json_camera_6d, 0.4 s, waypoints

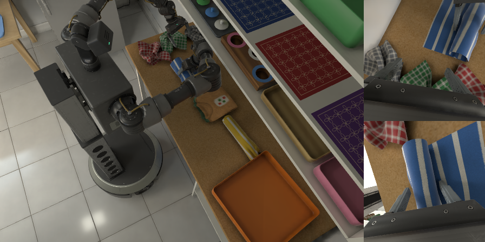R 20 -289 1584, -41 30 86, 83 -25 49, 73. L 4 -492 1615, 41 60 69, -75 65 -11, 110. Base. Camera 2175, 2 -44 -90
{"right": {"position": [0.020, -0.289, 1.584], "rotation": [-0.362, -0.921, 0.147, 0.835, -0.250, 0.490], "gripper": 0.073}, "left": {"position": [0.004, -0.492, 1.615], "rotation": [0.514, 0.469, -0.718, -0.751, 0.650, -0.113], "gripper": 0.110}, "base": [0.000, 0.000, 0.000]}

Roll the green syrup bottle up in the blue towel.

{"right": {"position": [0.021, -0.289, 1.582], "rotation": [-0.355, -0.932, 0.078, 0.850, -0.287, 0.441], "gripper": 0.076}, "left": {"position": [0.004, -0.492, 1.615], "rotation": [0.514, 0.469, -0.718, -0.751, 0.650, -0.113], "gripper": 0.110}, "base": [0.000, 0.000, 0.000]}
